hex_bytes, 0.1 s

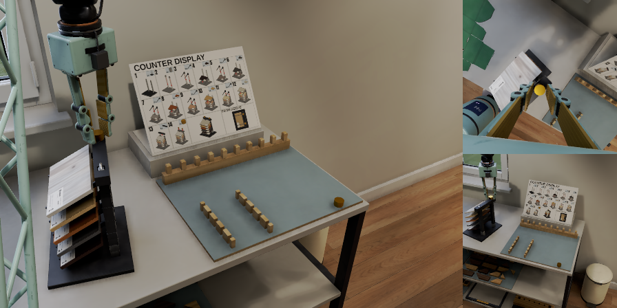R -317 504 917, 0 100 -1, 58 0 81, 37. Base. Camera 809, 1 53 85, 100 -2 0

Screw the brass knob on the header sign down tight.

8008008008047F960BC99800800800
